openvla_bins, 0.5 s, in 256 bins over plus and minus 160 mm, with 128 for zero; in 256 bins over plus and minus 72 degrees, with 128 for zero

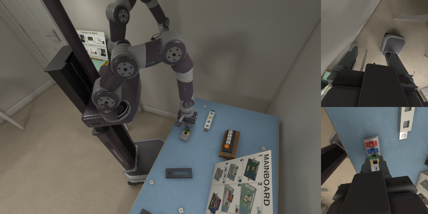R 157 111 879, 15 65 74, 89 24 -39, 26. L 48 -406 1158, 13 66 74, 5 74 -67, 94. Base. Camera 805, -13 -66 -74

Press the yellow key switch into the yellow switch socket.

188 89 137 128 128 129 71 128 128 128 128 128 128 255 128 128 128
